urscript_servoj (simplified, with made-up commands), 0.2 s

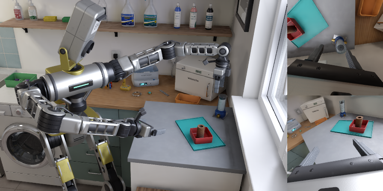R joints 95 4 -114 90 4 16 -95, 359 226 97, -17 90 -39, 98 19 0, 110. L joints -39 108 38 50 103 -97 -6, 372 651 179, 0 0 -100, -38 93 0, 72. Torso joints 350. Base. Camera 1247 -472 851, -72 52 -46, 59 81 0
right: servoj([1.6586, 0.0659, -1.9880, 1.5688, 0.0658, 0.2733, -1.6579])
right: rq_move(0)
left: servoj([-0.6789, 1.8894, 0.6663, 0.8703, 1.7892, -1.6989, -0.0969])
left: rq_move(88)
set_torso([0.350])
set_base([0.000, 0.000, 0.0000])

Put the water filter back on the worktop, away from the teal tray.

left: servoj([-0.5777, 1.8280, 0.6557, 1.0318, 1.7306, -1.7316, 0.0140])
left: rq_move(0)
set_base([0.000, 0.000, -0.0003])
